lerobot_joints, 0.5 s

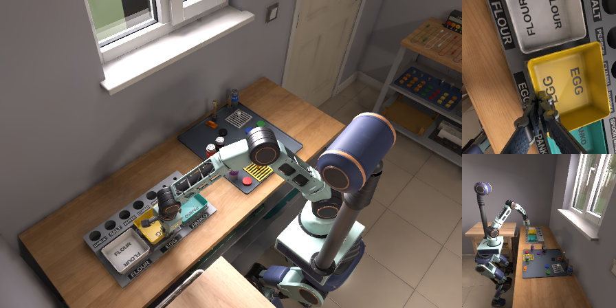R joints -39 39 15 91 -25 47 -21, 438 408 81, 19 -1 -98, 98 -5 19, 2. Torso joints 309. Base. Camera -187 792 1364, 42 -50 -76, -74 -67 4
{"j1.pos": -38.5, "j2.pos": 38.5, "j3.pos": 15.0, "j4.pos": 90.9, "j5.pos": -24.9, "j6.pos": 47.2, "j7.pos": -21.2, "grip.pos": 1, "t1.pos": 308.6, "forward.pos": 0.0, "left.pos": 0.0, "turn_left.pos": 0.0}

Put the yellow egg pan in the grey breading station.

{"j1.pos": -39.8, "j2.pos": 40.7, "j3.pos": 13.4, "j4.pos": 92.5, "j5.pos": -27.0, "j6.pos": 43.0, "j7.pos": -19.1, "grip.pos": 0, "t1.pos": 308.6, "forward.pos": -0.1, "left.pos": 0.0, "turn_left.pos": 0.0}
